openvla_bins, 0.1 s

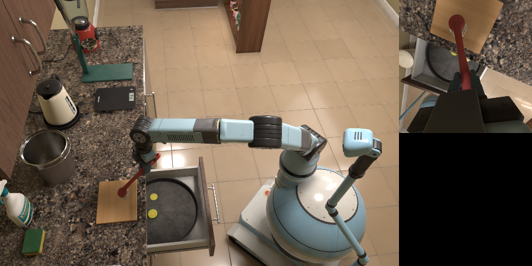R -229 145 1378, -9 69 71, -64 -59 49, 24. Camera 2237, 2 -61 -79

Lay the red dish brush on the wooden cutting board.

124 132 128 123 126 131 0
